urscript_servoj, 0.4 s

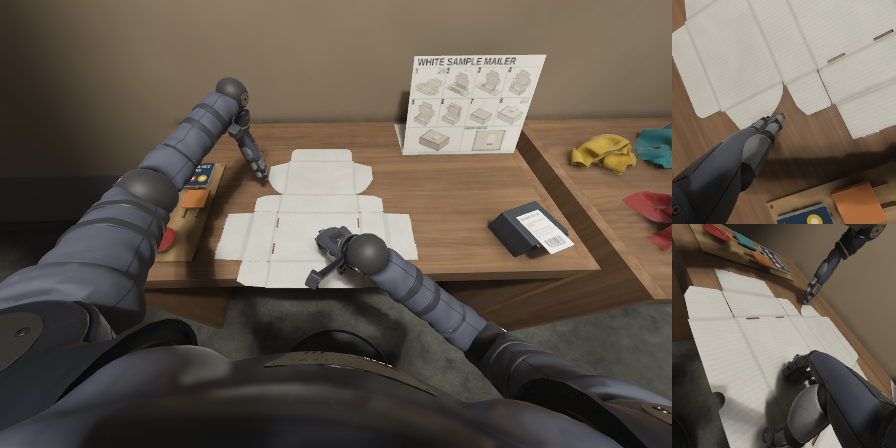R joints 21 13 -59 122 10 -87 27, 361 58 16, 0 1 -100, 76 65 1, 75, tips 14 1 124, 20 91 125, 3 91 124, -12 91 121, -28 93 108. L joints 63 32 -48 55 48 -102 -57, 594 397 72, -27 67 -69, -26 63 73, 28, tips 55 -104 75, 27 -143 97, 5 -151 105, -18 -145 97, -39 -121 88. Torso joints 672. Base. Head 8 57. Camera 115 9 570, 54 8 -84, 14 -99 0
servoj([0.3592, 0.2215, -1.0244, 2.1377, 0.1773, -1.5146, 0.4632]) # right
rq_move(56) # right
set_thumb([0.014, 0.001, 0.124]) # right
set_index([0.020, 0.091, 0.125]) # right
set_middle([0.003, 0.091, 0.124]) # right
set_ring([-0.012, 0.091, 0.121]) # right
set_little([-0.028, 0.093, 0.108]) # right
servoj([1.0999, 0.5600, -0.8388, 0.9594, 0.8361, -1.7881, -0.9930]) # left
rq_move(180) # left
set_thumb([0.055, -0.104, 0.075]) # left
set_index([0.027, -0.143, 0.097]) # left
set_middle([0.005, -0.151, 0.105]) # left
set_ring([-0.018, -0.145, 0.097]) # left
set_little([-0.039, -0.121, 0.088]) # left
set_torso([0.672])
set_base([0.000, 0.000, 0.0000])
set_head([0.1407, 1.0006])

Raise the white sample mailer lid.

servoj([0.3468, 0.2307, -1.0331, 2.0997, 0.1802, -1.4917, 0.4578]) # right
rq_move(67) # right
set_thumb([0.015, 0.004, 0.125]) # right
set_index([0.021, 0.090, 0.126]) # right
set_middle([0.004, 0.090, 0.125]) # right
set_ring([-0.012, 0.092, 0.121]) # right
servoj([0.9621, 0.6618, -0.6445, 0.9750, 1.0475, -1.6206, -1.1217]) # left
rq_move(175) # left
set_middle([0.004, -0.155, 0.101]) # left
set_ring([-0.018, -0.145, 0.098]) # left
set_little([-0.039, -0.122, 0.085]) # left
set_torso([0.670])
set_base([0.000, 0.000, 0.0001])
